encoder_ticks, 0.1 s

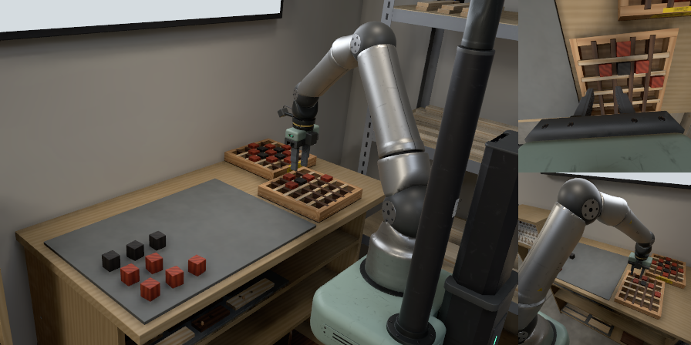R joints 29 34 2 95 -2 51 -28, 523 -257 923, 0 0 -100, 2 -100 0, 40. Torso joints 499. Camera -338 930 1530, 60 -69 -40, -74 -67 6
2383,2434,2071,3132,2029,2626,1733,40,499

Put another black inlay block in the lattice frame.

2327,2404,2076,3169,2028,2620,1794,40,499
